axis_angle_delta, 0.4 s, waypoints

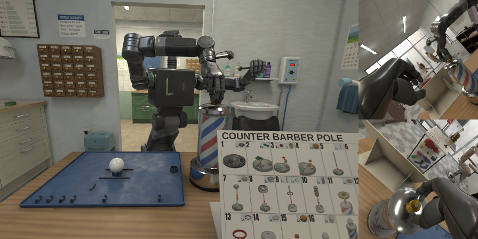R 584 -87 334, 0 0 -100, 95 -31 0, 35, tips 15 21 124, 24 72 125, 6 72 125, -10 41 62, -22 40 56. L 443 268 426, 48 -51 -71, -39 60 -70, 16, tips 15 -31 124, 21 -62 125, 4 -62 126, -12 -62 122, -28 -65 109. Base. Camera 1103 -502 397, -87 45 -22, 45 89 2

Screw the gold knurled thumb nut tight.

right position: 0.0 0.0 -0.1; rotation: 0.00 0.00 1.00 40.7; gripper: 2.3; thumb: 0.0 0.8 0.0; index: 0.0 -0.5 0.0; middle: 0.0 -0.5 0.0; ring: 0.0 0.0 0.4; little: 0.1 -0.1 0.3
left position: 0.0 0.0 0.0; rotation: 0.98 0.18 0.09 0.1; index: 0.0 -0.1 0.0; middle: 0.0 0.0 0.0; ring: 0.0 0.0 0.0; little: 0.0 0.0 0.0
base: 0.0 0.0 0.0
